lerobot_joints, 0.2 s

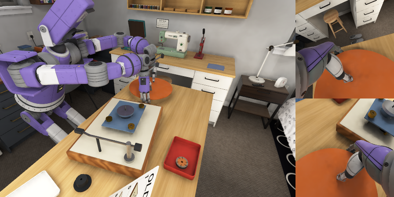R joints 124 -10 -95 60 81 -94 159, 564 139 901, 15 44 -89, 9 -90 -43, 78, tips 15 4 124, 21 96 125, 4 97 124, -12 96 121. L joints 130 62 -101 94 81 -89 132, 547 342 901, 16 -42 -89, 9 -90 44, 78, tips 15 -4 125, 21 -97 125, 4 -98 125, -12 -96 121. Torso joints 354. Base. Camera 741 -649 1423, -19 80 -56, 97 25 3
{"right_j1.pos": 124.3, "right_j2.pos": -9.6, "right_j3.pos": -94.6, "right_j4.pos": 59.8, "right_j5.pos": 81.4, "right_j6.pos": -93.6, "right_j7.pos": 159.1, "right_grip.pos": 82, "right_thumb_x.pos": 15.3, "right_thumb_y.pos": 3.5, "right_thumb_z.pos": 124.3, "right_index_x.pos": 20.8, "right_index_y.pos": 96.2, "right_index_z.pos": 124.5, "right_middle_x.pos": 4.1, "right_middle_y.pos": 97.4, "right_middle_z.pos": 124.5, "right_ring_x.pos": -12.4, "right_ring_y.pos": 96.1, "right_ring_z.pos": 121.3, "left_j1.pos": 129.9, "left_j2.pos": 61.6, "left_j3.pos": -101.0, "left_j4.pos": 93.8, "left_j5.pos": 81.5, "left_j6.pos": -88.9, "left_j7.pos": 131.6, "left_grip.pos": 82, "left_thumb_x.pos": 15.2, "left_thumb_y.pos": -3.7, "left_thumb_z.pos": 124.6, "left_index_x.pos": 21.2, "left_index_y.pos": -96.6, "left_index_z.pos": 124.9, "left_middle_x.pos": 4.1, "left_middle_y.pos": -97.6, "left_middle_z.pos": 124.8, "left_ring_x.pos": -12.3, "left_ring_y.pos": -96.1, "left_ring_z.pos": 121.3, "t1.pos": 354.3, "forward.pos": 0.0, "left.pos": 0.0, "turn_left.pos": 0.0}

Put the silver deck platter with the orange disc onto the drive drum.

{"right_j1.pos": 124.0, "right_j2.pos": -10.1, "right_j3.pos": -94.3, "right_j4.pos": 59.5, "right_j5.pos": 81.5, "right_j6.pos": -92.8, "right_j7.pos": 158.9, "right_grip.pos": 65, "right_thumb_x.pos": 15.2, "right_thumb_y.pos": 4.2, "right_thumb_z.pos": 124.4, "right_index_x.pos": 20.9, "right_index_y.pos": 85.2, "right_index_z.pos": 125.6, "right_middle_x.pos": 4.1, "right_middle_y.pos": 84.4, "right_middle_z.pos": 125.7, "right_ring_x.pos": -12.5, "right_ring_y.pos": 86.9, "right_ring_z.pos": 121.0, "left_j1.pos": 129.6, "left_j2.pos": 61.3, "left_j3.pos": -100.8, "left_j4.pos": 93.9, "left_j5.pos": 82.2, "left_j6.pos": -88.3, "left_j7.pos": 132.0, "left_grip.pos": 65, "left_thumb_x.pos": 15.3, "left_thumb_y.pos": -3.5, "left_thumb_z.pos": 124.6, "left_index_x.pos": 20.4, "left_index_y.pos": -85.1, "left_index_z.pos": 125.4, "left_middle_x.pos": 4.2, "left_middle_y.pos": -84.5, "left_middle_z.pos": 124.9, "left_ring_x.pos": -12.3, "left_ring_y.pos": -86.9, "left_ring_z.pos": 121.0, "t1.pos": 354.2, "forward.pos": 0.1, "left.pos": -0.1, "turn_left.pos": 0.0}
